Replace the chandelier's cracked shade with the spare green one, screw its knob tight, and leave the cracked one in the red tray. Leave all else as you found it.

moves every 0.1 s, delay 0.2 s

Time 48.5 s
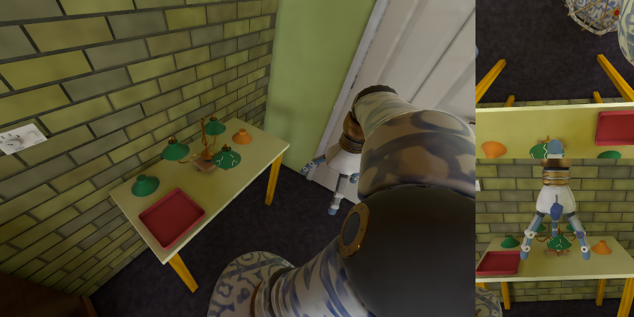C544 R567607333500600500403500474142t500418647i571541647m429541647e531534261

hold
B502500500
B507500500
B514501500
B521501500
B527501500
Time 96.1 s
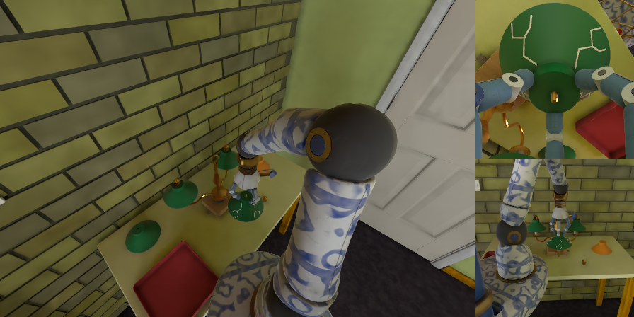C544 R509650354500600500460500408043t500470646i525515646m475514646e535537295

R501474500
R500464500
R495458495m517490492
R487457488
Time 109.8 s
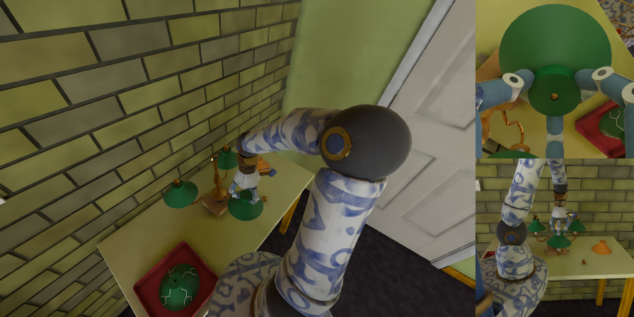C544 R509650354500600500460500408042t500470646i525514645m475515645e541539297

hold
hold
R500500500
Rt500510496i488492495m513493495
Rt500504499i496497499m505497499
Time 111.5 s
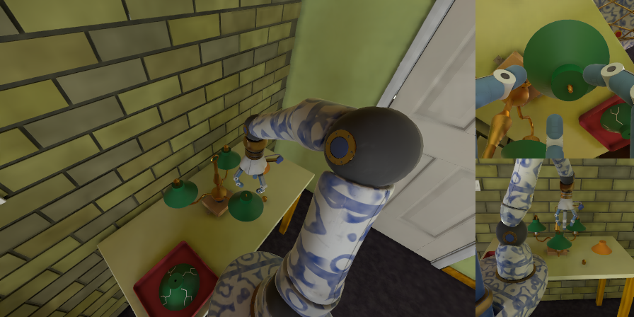C544 R518638364500600499460499408060t500462646i533519647m467519647e543539296

R530524535
R525535528
R520543522
R515549517
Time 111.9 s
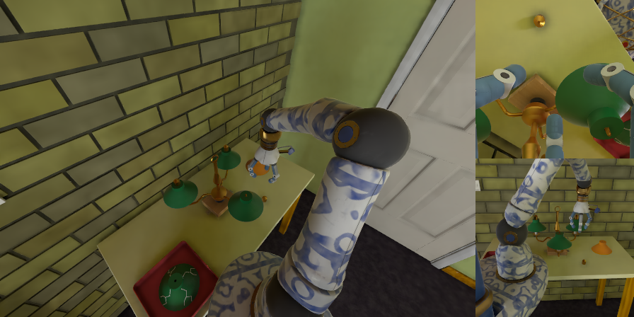C544 R530647378500600499460499408061t500461647i533519647m467519647e552547310

R510552512
R506554508
R503554504
R501548502
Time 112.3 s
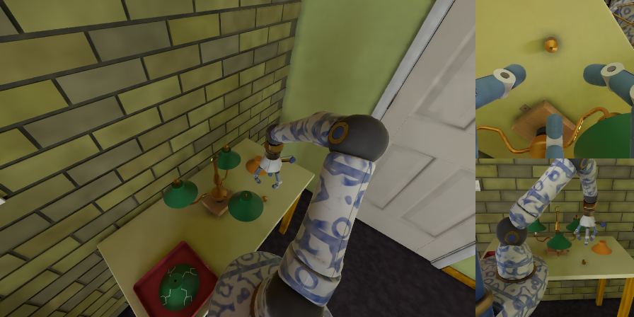C544 R536668384500600499460499408060t500461647i533519647m467519647e557558322

R500541500
R500530499
R500519499
R499509500501500500500
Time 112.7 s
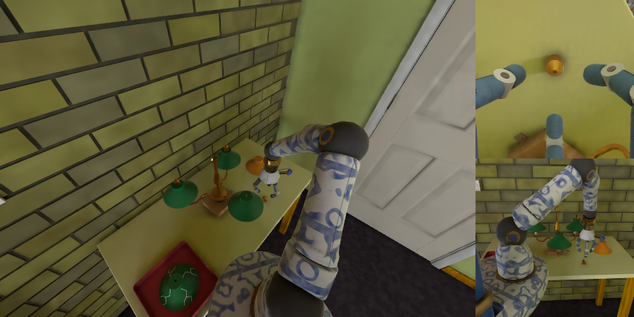C544 R536685384500600499460499408060t500461647i533519647m467519647e558567330

hold
hold
hold
R500505499t500505500i495498500m504498500
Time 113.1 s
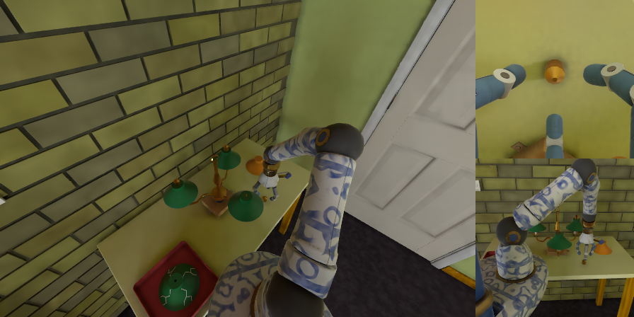C544 R536688384500600500460500408060t500461647i533519647m467519647e557568331

R499512499t500509498i490494497m510494497
R499518500t500503500i498499500m502499500
R498520500t500506498i494496498m507496498
R499517500t500499500i502501501m498501501
R500513499
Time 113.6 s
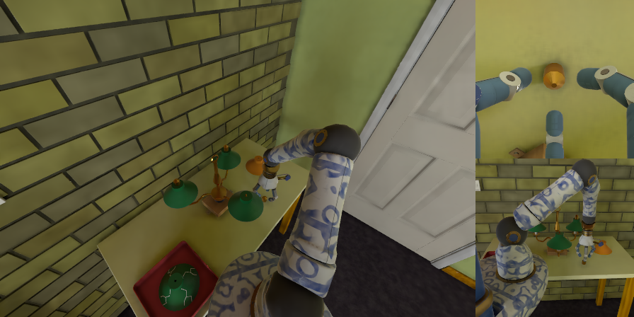C544 R536693384500600500460500408048t500467646i528516646m473516646e557571334

R500507500m497502501
Rt500499501
hold
hold
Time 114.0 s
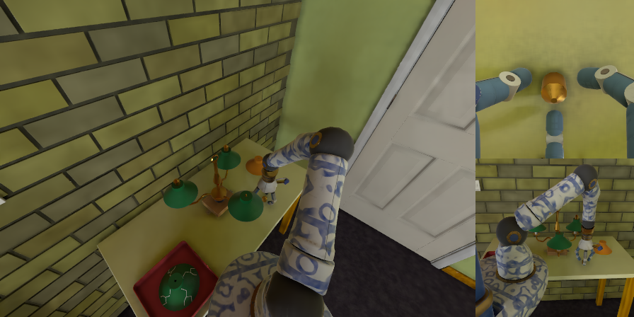C544 R536698384500600500460500408049t500467646i528516646m472516646e557574336

Rt500505500i496498500m504498500
Rt500510500i491495500m509495500
Rt500512500i490494500m510494500
Rt500511500i490494500m510494500
Rt500505498i495497498m505497498
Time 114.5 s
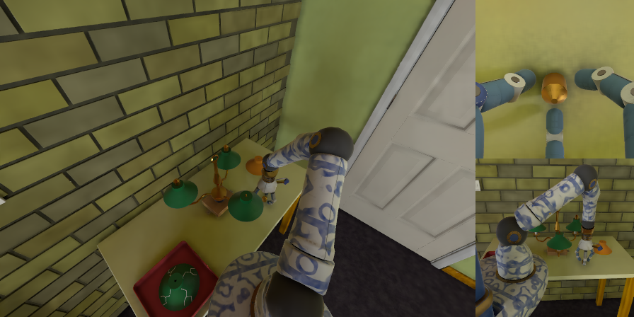C544 R536698384500600500460500408034t500476647i522513646m478513647e557573336

Rt500515493i482489490m518489490
Rt500501500i498499500m502499500
Rt500507498i492496497m508495497
Rt500516492i481489489m520489489
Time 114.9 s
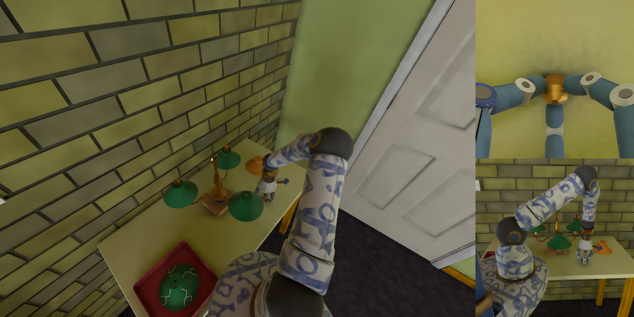C544 R536698384500600500460500408020t500482645i516509645m484509645e557574336

Rt500523487i472484480m528484480
Rt500520489i476486484m525486483
Rt500517491i479488486m522488485
Rt500515492i481489488m520489487
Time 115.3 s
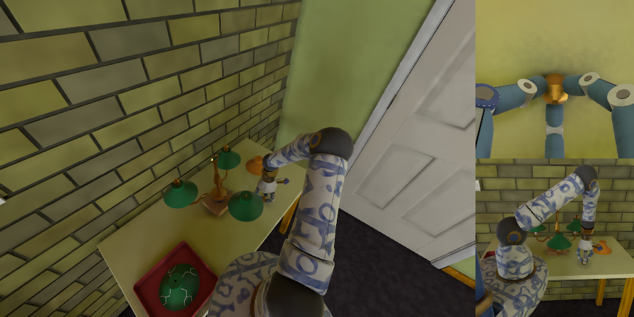C544 R536698384500600500460500408018t500484645i515508645m485509645e557574336

Rt500514493i482490489m519489488
Ri482490490m518490489
R500497500t500513493i483491490
R500492500500499500500m518490490
R500482500500497500500t500513494m517490490
R500472500500496500500e507486487
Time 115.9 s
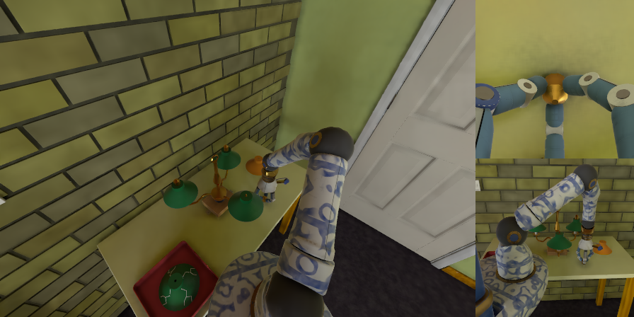C544 R536697384500600500461500408018t500483645i515508645m485509645e557573335

R500462500500494500500
R500454500500492500500i484491491m517491490
R499448499500491500500t500513494i484492491
R498447497500491500500
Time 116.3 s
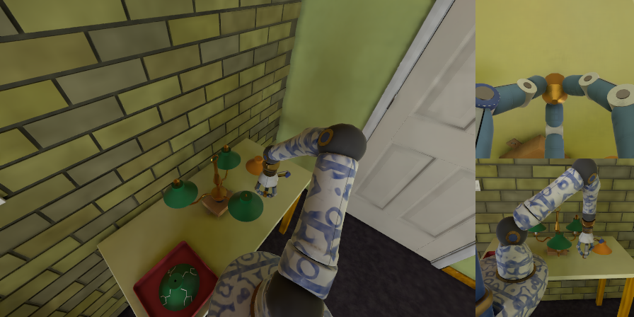C544 R535682384500600500469500405018t500483646i515508645m485508645e559565328

R496447495499490500500t500512494i485492492m516491491
R493448493499489500500
R491449490499489501500
R488450486500488501500
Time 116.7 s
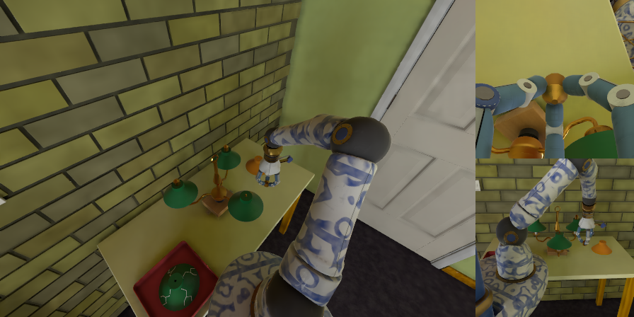C544 R534660382501600500483500402018t500483646i515508645m485509645e558555317

R483454481500487500500
R477460475499486500500
R472471469499486500500
R469483464499487500500i485493492m515492491
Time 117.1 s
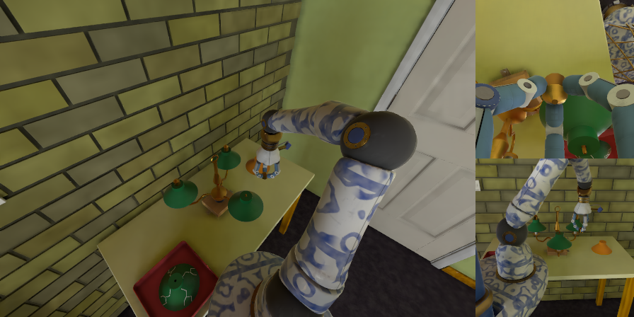C544 R527640374500600501501501400018t500483646i515508645m485509645e553545305

R468492463499489500500
R470498466499490501500
R477500473499492501500i485492492m516491491e492494484
R484501482499495501500e500498491
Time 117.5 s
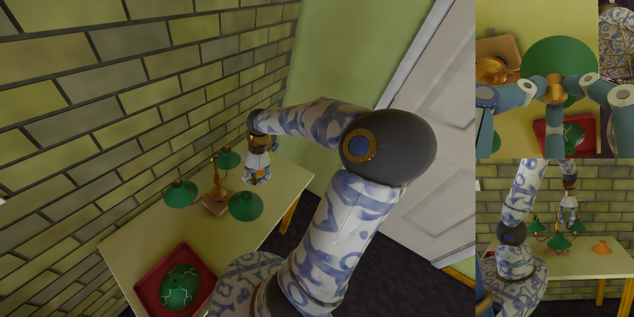C544 R514636360501600500518500402018t500483645i515509645m484509645e545538293

R491500490e502500497
R496500496e502500499
R499500499e501500500
Re501500501
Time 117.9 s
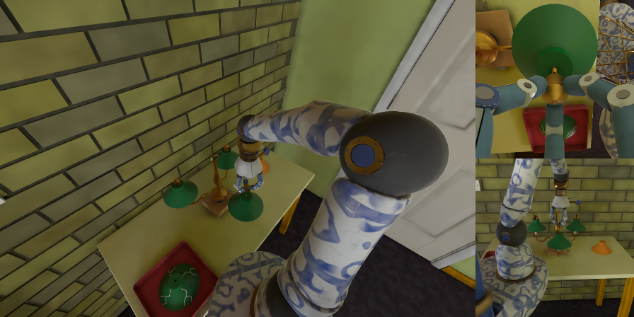C544 R510636354500600500522500403018t500483645i515509645m484509645e544537290

hold
R500500500
R500502500
R499504501
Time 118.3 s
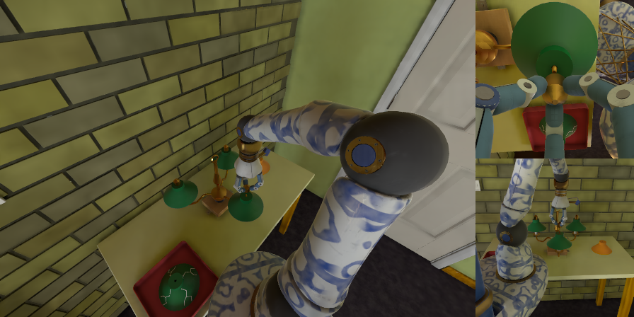C544 R510636354500600500522500403018t500483645i515509645m484509645e544537290

R500508501
R500510500
R500510500
R500509500
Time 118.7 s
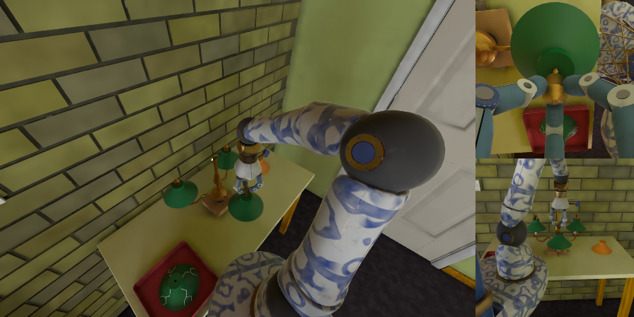C544 R509639355500600499522500403018t500483645i515509645m484509645e546538293

R500509500
R500509500
R500508500
R500506500
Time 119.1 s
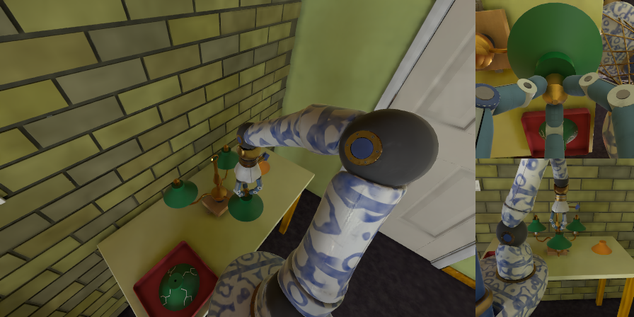C544 R509643355500600499522500402018t500483645i515509645m484509645e547539295

hold
hold
R500500500501513500500i484491491m517491490
R500500500500528500500
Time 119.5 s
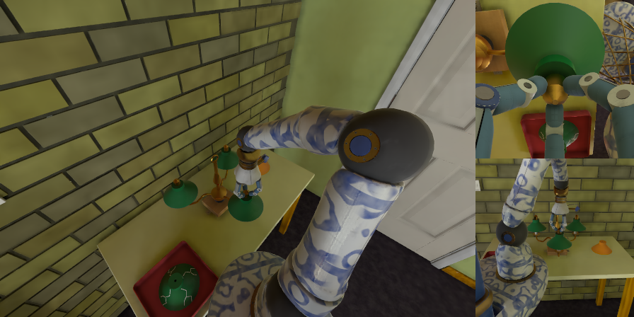C544 R509645355500600500522500402018t500483645i515509645m484509645e547540296

R500500500500541500500
R501501500500550500500
R501500499500554500500
R500500499500555500500t500512494
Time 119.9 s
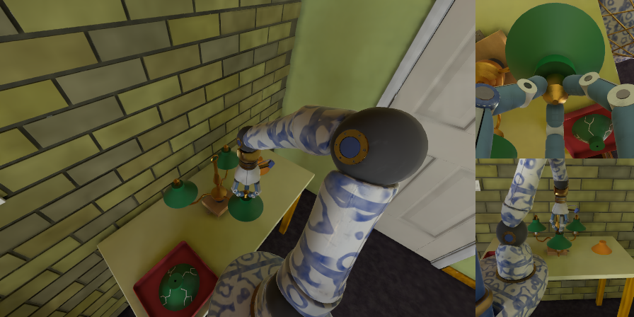C544 R510645355500600500469500405018t500483645i515508645m485509645e541538294

R500501500499555500500
R500500499499556500500
R500500499500555500500
R500501499500555499500
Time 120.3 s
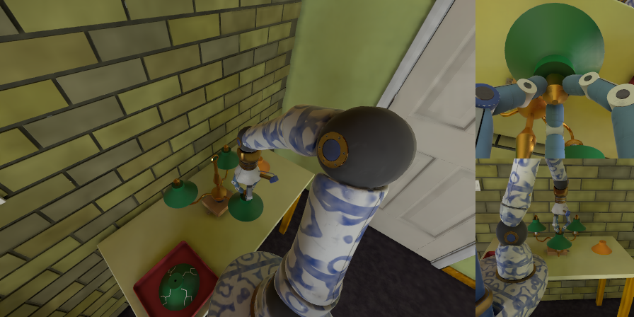C544 R509645354500600500410500456018t500483645i515508645m485509645e536537292

R500501499500555500500
R500500500500555500500
R500500500500555500500
R500501500499555500500
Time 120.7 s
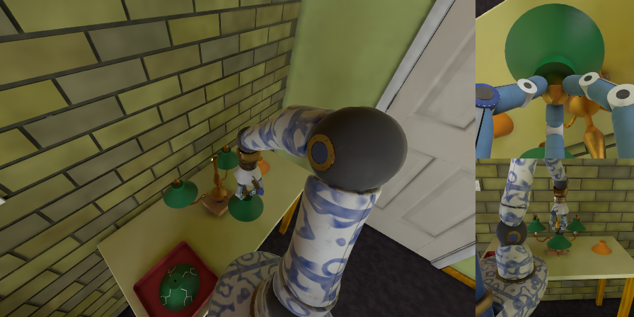C544 R509645354500600501406500533018t500483645i515509645m485509645e533536291

R500501500500556500500
R500501500500555500500
R499501500500555500500t500513494i483492490m517490490
R499501500500555500500
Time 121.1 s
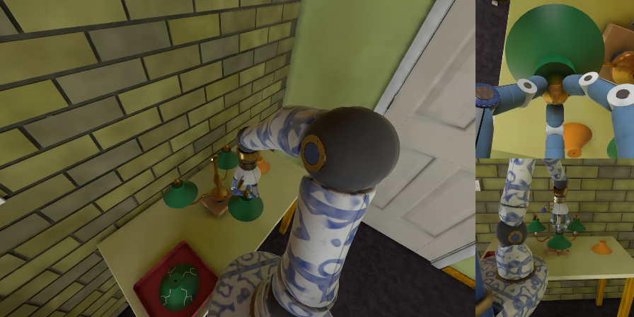C544 R509645354500600500458500591018t500483645i515508645m485509645e531536291

R500501500500556500500
R500501500500555500500e501500501
R500501500500556500500
R500501500500555500500
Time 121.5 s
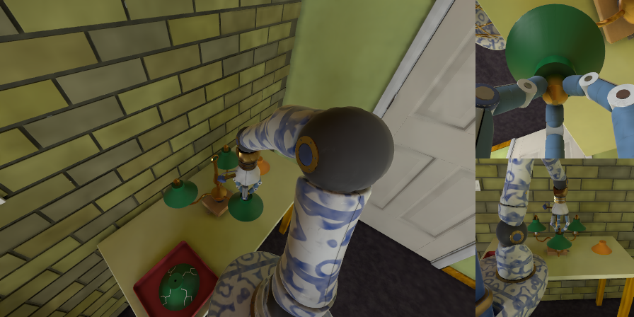C544 R509645354500600500536500593018t500484645i515509645m485509645e530536291

R500501500500555500500
R500501501500556500500
R500501501500556500500
R500501500500555500500
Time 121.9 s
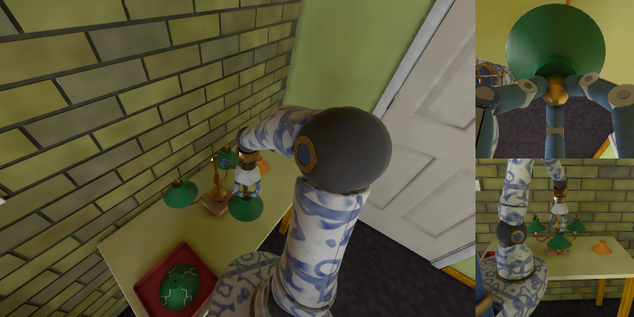C544 R509645354500600500592500539018t500484645i515509645m485509645e529536291

R500501500500555500500
R501501500500555500500
R501501500500555499500
R501501500500554499500
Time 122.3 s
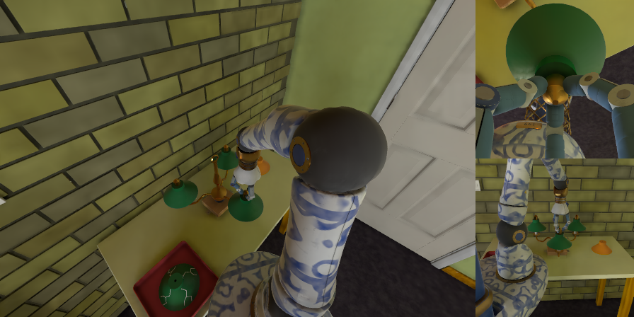C544 R509645355500600500596500471018t500484645i515509645m485509645e528536290

R500501500500546500500
R500501500500537500500
R501501500500521500500
hold
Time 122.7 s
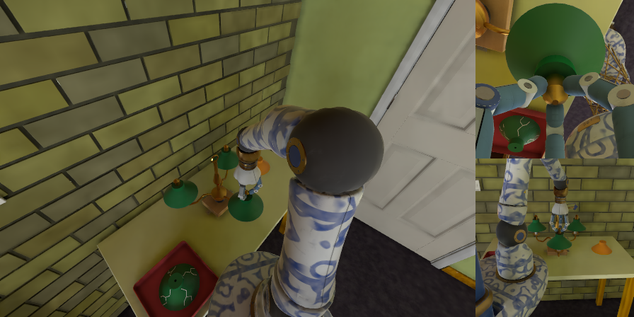C544 R509645355500600500548500413018t500484645i515509645m485509645e527536290

hold
Rt500509496i487494494m513492493
R500501500500498500500t500503499i495498498m505497498
Rt500499500i501500500m499500500
R500501500500496500500t500499500i501500500m499501500
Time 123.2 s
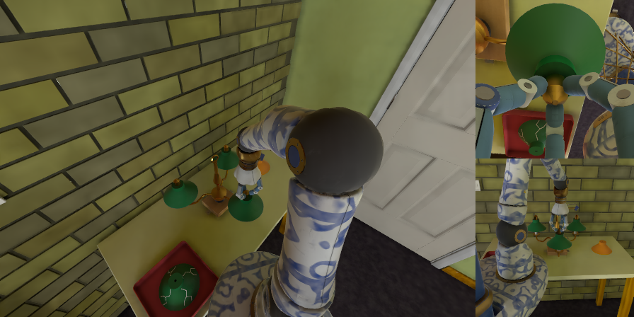C544 R509645355500600500543500410019t500483645i515509645m484509645e527536290

R500501500499485499500t500498500i501501500m499501500
R500501500500472499500t500498500i502501500m498501500
R500500500500459500500t500493500i505503500m495503500
R500499500500450501500t500492500i507504500m493504500
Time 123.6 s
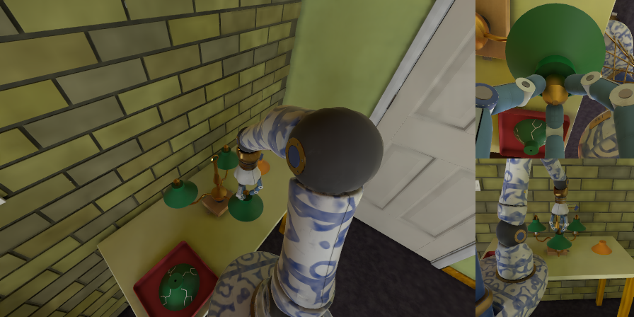C544 R509645355500600500551500414023t500481646i517510646m483510646e527536290

R500499500500445500500i506503501m495503501
R500500500500445500500t500496501e506500501
R500500500500445500500i502501501
R501500500500445500500
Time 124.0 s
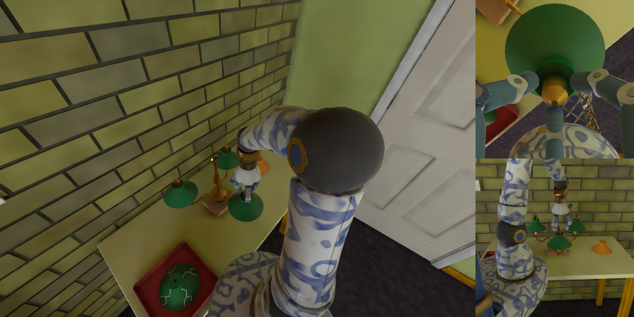C544 R509645354500600500597500474038t500473646i523513646m476514646e528536290

R500500500500445500500
R500499500500445500500
R501499500500445501500
R500500500500445501500
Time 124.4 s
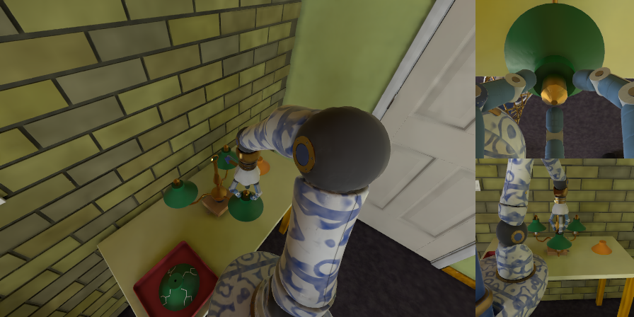C544 R509645354500600500591499542040t500472647i524514647m476514647e530536291

R500500500500444500500
R500500500500445500500
R500500500500445500500
R500500500500445500500
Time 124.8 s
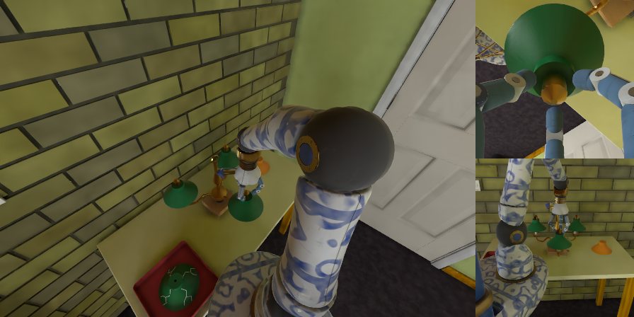C544 R509645354500600500524500597040t500472647i524514647m476514647e531536291

R500499500500445500500
R500499500500445500500e507501502
R500500500500444500500
R500500500500445500500
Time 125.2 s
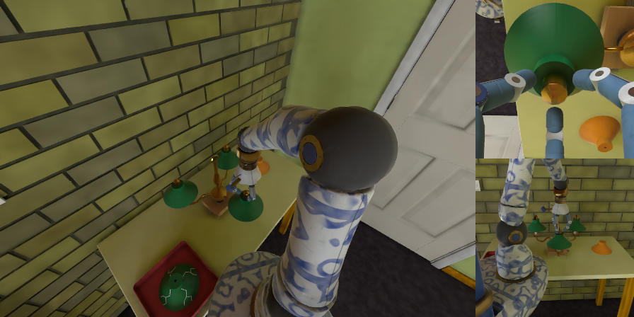C544 R509645354500600500457500590040t500472647i524514647m476514647e532536291

R500500499500445500500
R500500499500445500500
R501500500500444500500
R500499500500445500500
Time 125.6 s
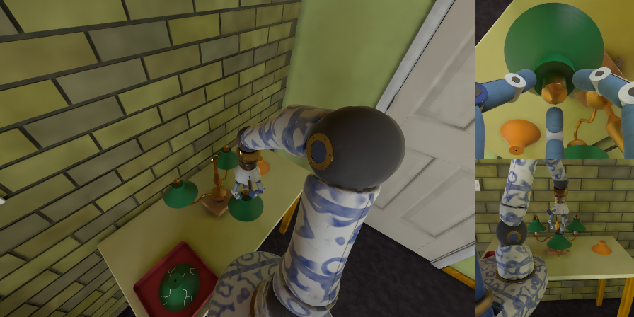C544 R509645354500600500403500523040t500472647i524514647m476514647e535537292

R499499500500445500500e509502502
R500500500500445500500
R501500500500445500500
R500500500500445500500
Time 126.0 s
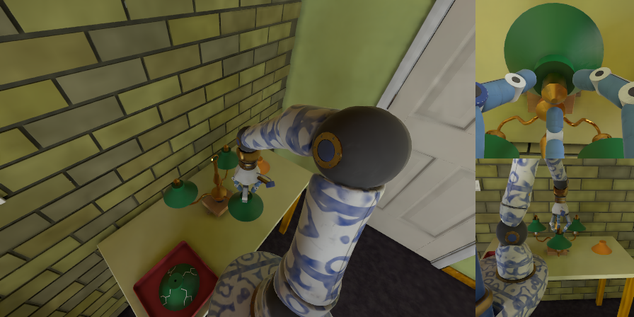C544 R509644354500600500416500446040t500472647i524514647m476514647e538537293

R500500500500445500500
R500499500500447501500e516503504
R500499500500454501500
R500500500501464500500
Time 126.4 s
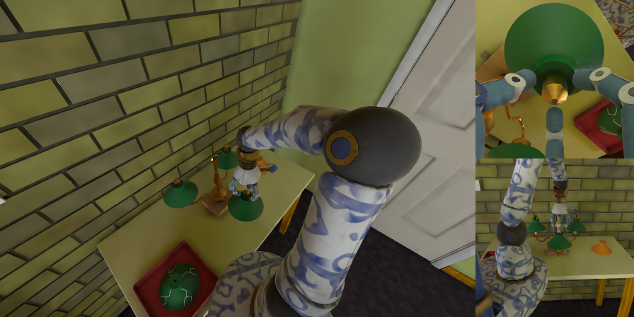C544 R509644354501600500479500402040t500472647i524514647m476514647e543538295

R500500500501479500500
hold
hold
hold
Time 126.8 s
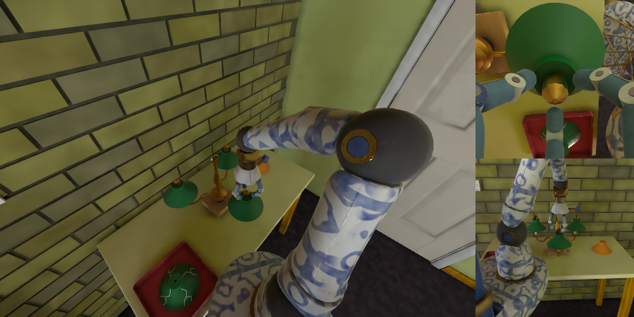C544 R509644354500600500523500403040t500472647i524514647m476514647e546539295

Rt500504500i498499500m502499500
Rt500506500i493496500m507496500
Ri491495500m504498500
Rt500506500i496498500m504497500
Rt500505500i496498500m505497500
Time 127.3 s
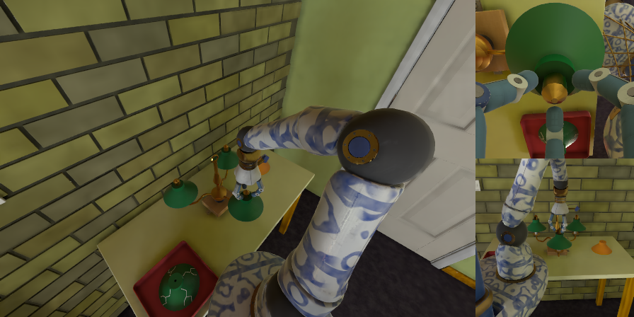C544 R509644354500600500523500403032t500476647i521512647m479512647e546539295

Rt500508497i492495496m510494496
Rt500502500i498499500m502499500
Rt500503499i497498499m503498499
Rt500506498i493496497m507496497
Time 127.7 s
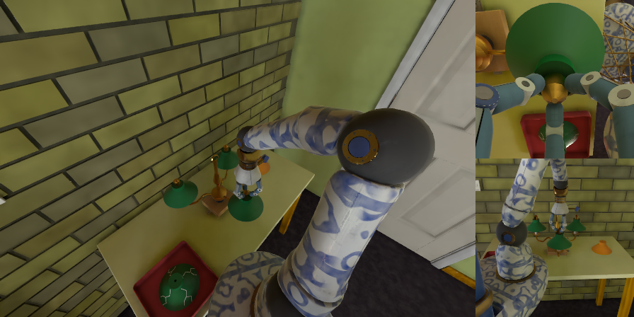C544 R509644354500600500523500403021t500482646i516509646m484509646e546539295

Rt500510496i488493494m512494494
R500500500500502500500t500508496i490494495m510495495
R500500500500514500500t500507497i492495496m508496496
R500500500499528500500t500505498i493496497m506496497
R500500499499541500500i494497497
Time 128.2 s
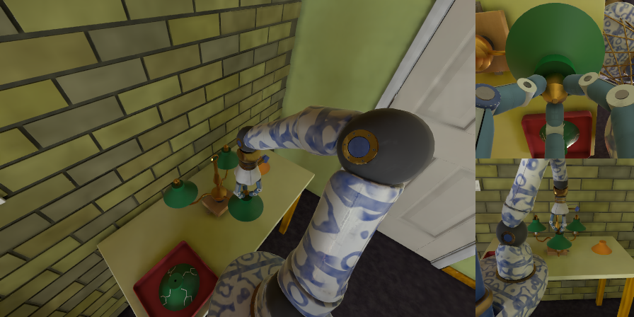C544 R509645354500600500515500401019t500483646i515509646m484509646e545539295

R500500499500550500500
R500500500500554500500t500505498m505496497
R500500500500555500500
R500500500500555500500
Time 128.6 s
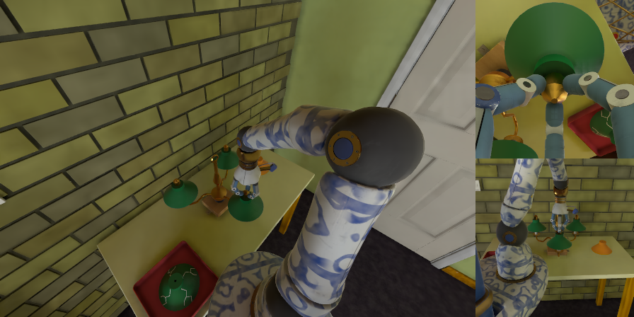C544 R509644354500600500450500413020t500482647i516509646m484509646e540537293

R500500500500555499500m506496497
R500500500499556500500t500506498i493496497m507496497
R500500500500556500500t500506497i492496496
R500500500500555500500m507495496
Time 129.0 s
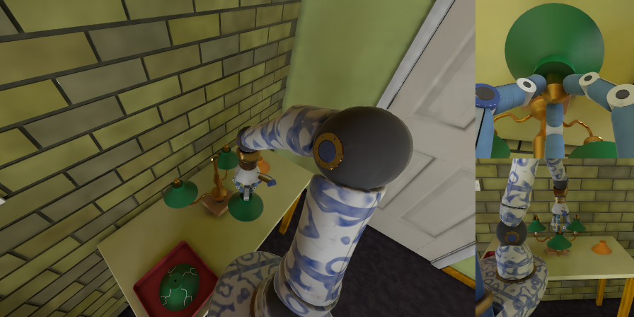C544 R509644354500600500403500475020t500482646i516509646m484509646e535537292

R500501500500555500500
R500500500500555500500t500507497m508494496
R500500500500555500500t500508497i489494495m510493496
R500500500500555500500t500510496i488493494m511492494
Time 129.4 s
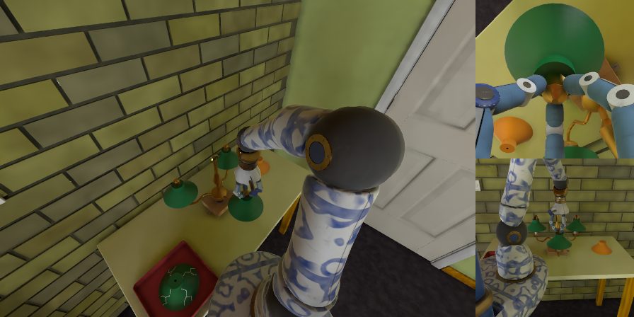C544 R509645354500600500414500552020t500482646i515509646m484509646e533536291

R500500500500555500500m512492494
R500501500500555500500t500509496i488494494m511493494
R500501500500555500500t500508496i489495495m510494495
R500500500500556500500t500507497i490495496m509494496
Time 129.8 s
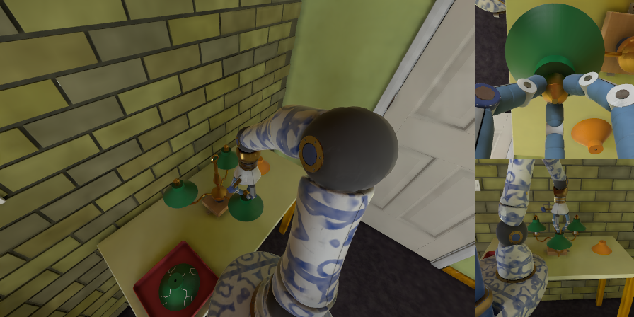C544 R509645354500600500476500597019t500483646i515509646m485509646e531536291

R500501500500556500500m508494496
R501501500500555500500e501500501
R501501500500555500500i491496496
R501501500500556500500t500506497
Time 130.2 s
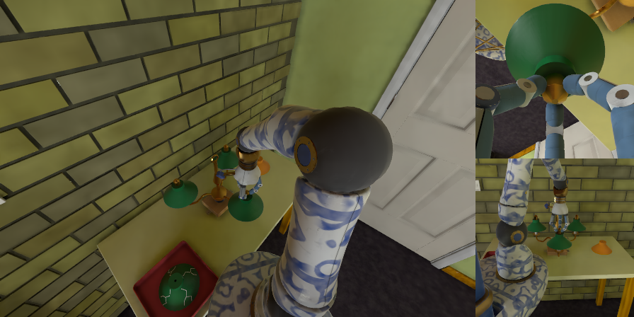C544 R509645354500600500553500585019t500483646i515509646m484509646e530536291

R500501500500555500500m507495497
R500501500500555500500
R500501500500555500500t500507497m508495496
R500501500500555500500t500508497i490495495m509494495
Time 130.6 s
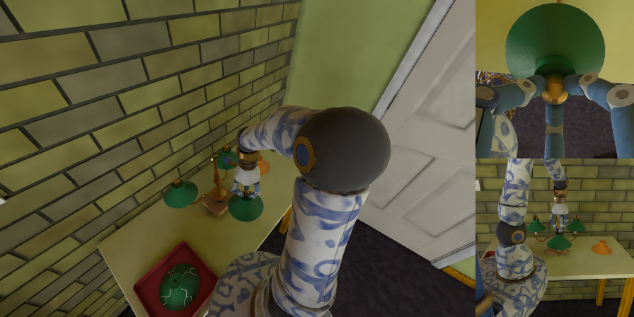C544 R509645354500600500598500521019t500482646i515509646m484509646e529536290

R500501499500556500500i489495495
R500501499500556500500
R500501500500554500500
R500501500500547500500
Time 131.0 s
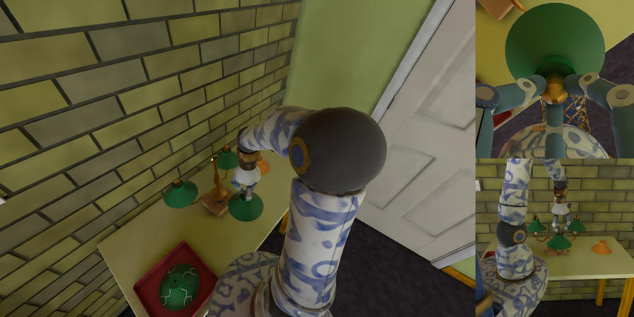C544 R509645354500600500584500445019t500482646i515509646m484509646e528536290

R500501500500537500500
R500501499499522500500
hold
hold
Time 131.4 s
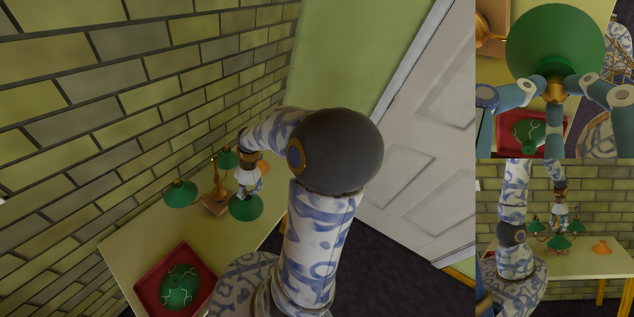C544 R509645354500600500545501411019t500482646i515509646m484509646e527536290

hold
Rt500504498i495498498m504497498
R500501500500498500500t500501500i499500500m501500500
Rt500499500i501500500m499500500
R500501499500496500500t500498500i501501500m499501500
